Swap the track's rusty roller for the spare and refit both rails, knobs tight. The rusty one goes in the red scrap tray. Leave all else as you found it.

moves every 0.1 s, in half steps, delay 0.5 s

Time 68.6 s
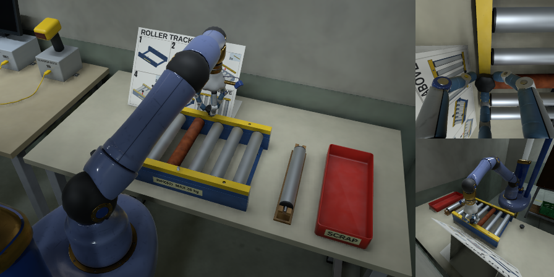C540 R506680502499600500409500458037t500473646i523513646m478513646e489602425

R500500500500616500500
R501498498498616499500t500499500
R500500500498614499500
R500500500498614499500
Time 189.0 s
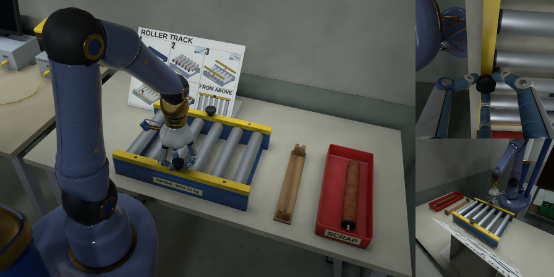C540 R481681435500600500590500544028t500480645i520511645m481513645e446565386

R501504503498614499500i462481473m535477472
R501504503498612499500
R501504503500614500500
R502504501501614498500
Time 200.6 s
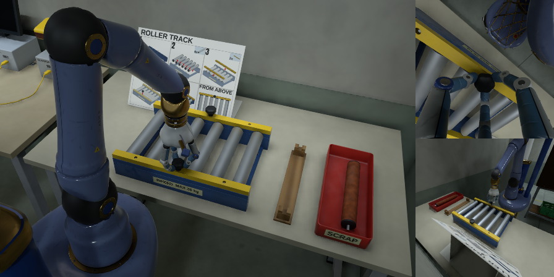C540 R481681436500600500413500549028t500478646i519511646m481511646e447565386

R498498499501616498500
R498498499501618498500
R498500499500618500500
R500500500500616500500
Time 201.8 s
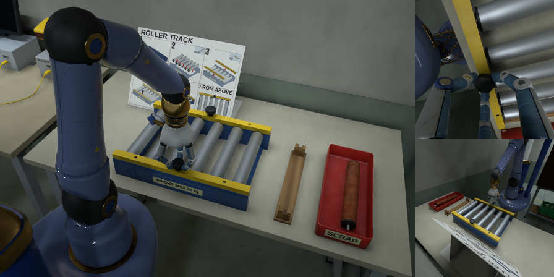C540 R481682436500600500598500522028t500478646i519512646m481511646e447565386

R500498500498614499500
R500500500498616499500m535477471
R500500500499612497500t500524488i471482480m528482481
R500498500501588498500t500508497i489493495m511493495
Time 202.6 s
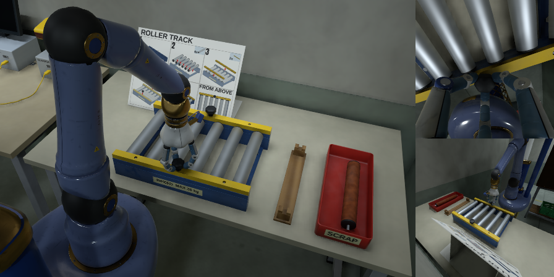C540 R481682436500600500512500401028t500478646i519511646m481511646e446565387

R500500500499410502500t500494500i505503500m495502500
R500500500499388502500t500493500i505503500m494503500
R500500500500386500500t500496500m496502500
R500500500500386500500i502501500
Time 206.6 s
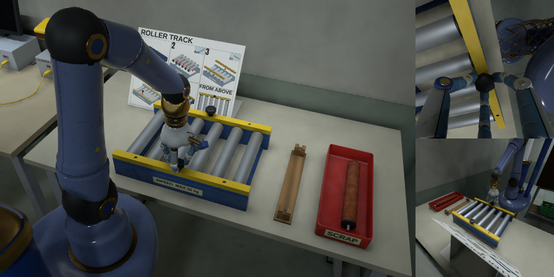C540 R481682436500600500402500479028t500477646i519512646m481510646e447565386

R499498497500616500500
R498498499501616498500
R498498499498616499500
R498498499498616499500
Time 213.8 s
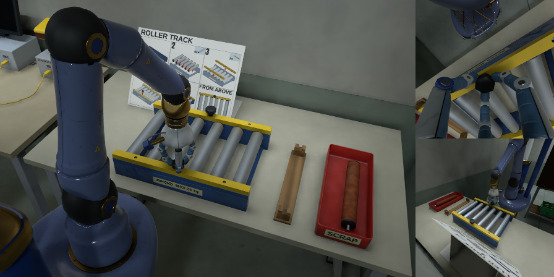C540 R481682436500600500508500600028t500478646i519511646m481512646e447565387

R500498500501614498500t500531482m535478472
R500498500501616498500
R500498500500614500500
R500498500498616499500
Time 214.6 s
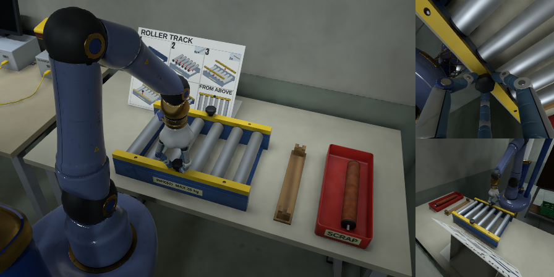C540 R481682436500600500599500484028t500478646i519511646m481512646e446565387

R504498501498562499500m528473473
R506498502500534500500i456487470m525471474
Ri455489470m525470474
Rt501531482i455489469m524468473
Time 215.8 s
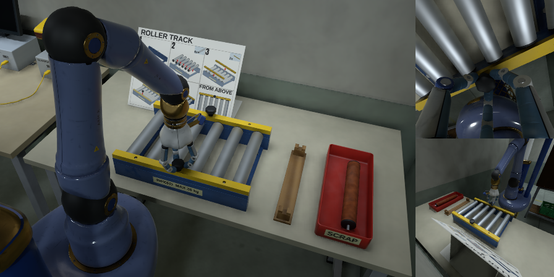C540 R481682436501600500517500401028t500478646i523505646m487517645e446565387

Rt502531482i453497470m523460470
R503498499500506500500t502531482
Rt501524488i460496477m525468474
Rt500509497i487497495m509487494
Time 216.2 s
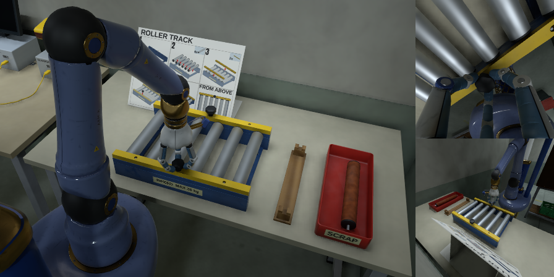C540 R481682436500600500497500400028t500479646i523504646m487517645e446565387

R501500498t500499500i501500500m500501500
Rt500499500i501501500m498500500
Rt500499499i501502500m497500500
Rt500499499i501503500
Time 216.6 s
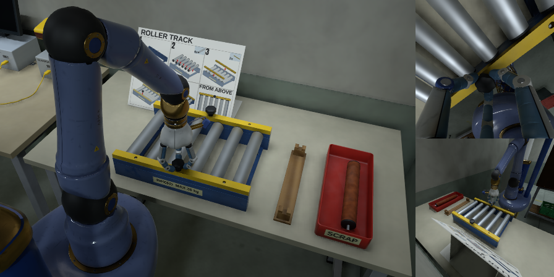C540 R481682436500600500496500400028t500478646i523504646m487517645e446565387

Rt500495499i504505500m493501500
Rt500492500i504508501m489500501
Rt500492501i503508501m490498501
Rt500496501i501507501
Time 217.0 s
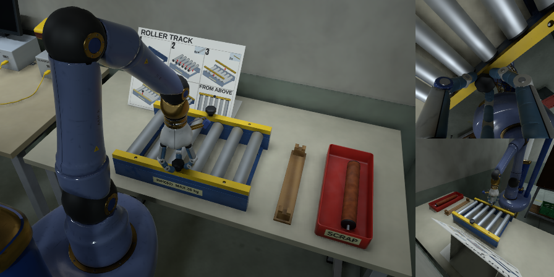C540 R481682436501600500495500400033t500475647i525504646m485519645e446565387

R500488500i500504500m497498500
R500468500i500503500m497499500
R500440500506480496500t500495500i505504500m493502500
R500418500515450486500t500489500i510507500m489505500
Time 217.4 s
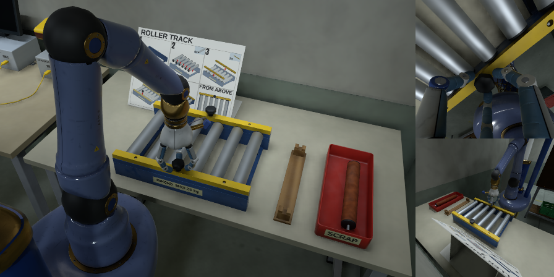C540 R481682436501600500494500400047t500467646i528513647m475518646e446565387

R500406500522428478500t500484500i514509500m486508500
R500402500522418472500t500482500i516510500m484509500
R501414504519422468500t500484500i514508500m486508500
R503432510515434469500t500490500
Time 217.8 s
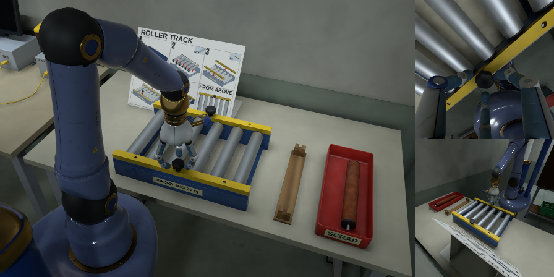C540 R481674436503600503504503400053t500465647i530517647m470517646e444564381

R506456513508450475500m495503500
R509480516506462481500
R508496515504476487500
hold
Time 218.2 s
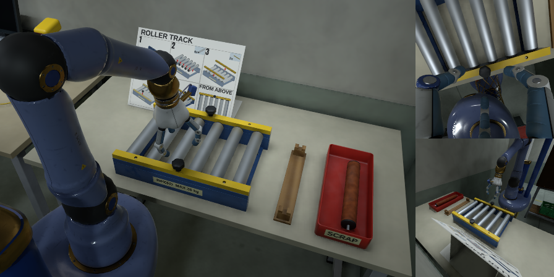C540 R482655437516596524557510419093t500445647i547527647m453527647e436566357

hold
hold
hold
hold
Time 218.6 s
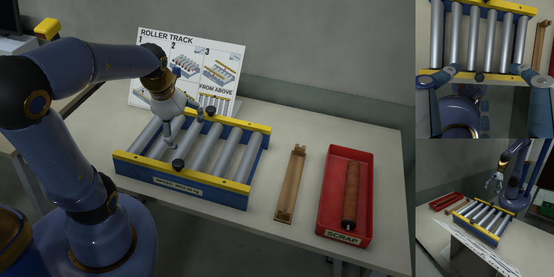C540 R483651440521592532576505435099t500442647i550529647m450529647e435567351

hold
hold
hold
hold
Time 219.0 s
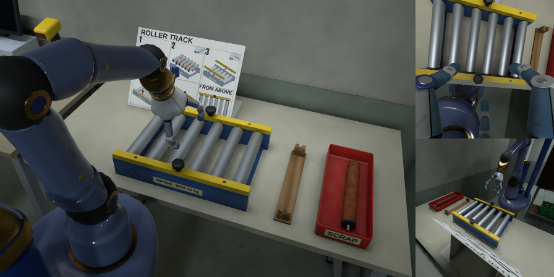C540 R483651440522592532576505435099t500442647i550529647m450529647e435567351

hold
hold
hold
hold
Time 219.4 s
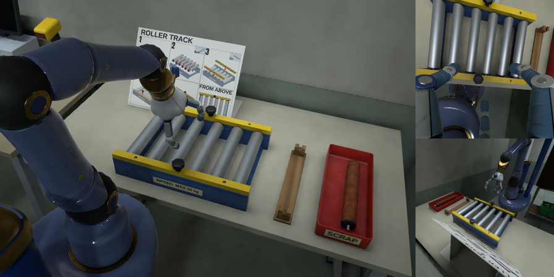C540 R483651440522592532576505435099t500442647i550529647m450529647e435567351

done
